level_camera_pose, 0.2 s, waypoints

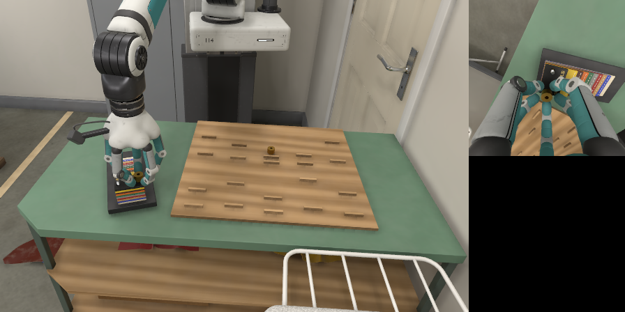R -184 463 585, 0 100 0, 40 0 91, 28, tips 0 -22 146, 21 -7 147, 13 18 147, -13 18 146, -21 -6 147. Base. Camera 540, 2 57 82, 100 -3 0
R454616396500600500540500591028t500500500i500500500m500500500r500500500l500500500 B500500500

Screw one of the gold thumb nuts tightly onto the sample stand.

R454616397500600500541500591028t500500501l499500500 B500499500
